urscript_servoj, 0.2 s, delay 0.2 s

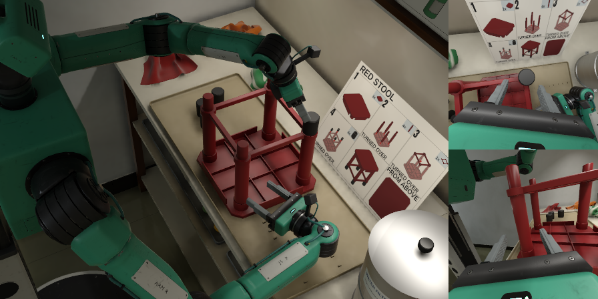R joints 27 25 -19 73 -59 99 -87, 557 -171 123, -32 95 0, 95 32 0, 71. L joints 82 3 -69 74 -123 89 46, 714 -94 303, 41 -14 -90, -31 -95 0, 64. Torso joints 679. Base. Camera -1 -1039 1378, 32 61 -73, 89 -46 0
servoj([0.4731, 0.4442, -0.3402, 1.2715, -1.0220, 1.7348, -1.5250]) # right
rq_move(90) # right
servoj([1.4313, 0.0605, -1.2092, 1.2940, -2.1455, 1.5588, 0.8070]) # left
rq_move(107) # left
set_torso([0.679])
set_base([0.000, 0.000, 0.0000])

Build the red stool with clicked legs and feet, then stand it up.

servoj([0.4733, 0.4444, -0.3401, 1.2707, -1.0217, 1.7354, -1.5254]) # right
servoj([1.3957, 0.2716, -1.1642, 1.5064, -2.0776, 1.6239, 0.8341]) # left
set_base([0.000, 0.000, -0.0004])
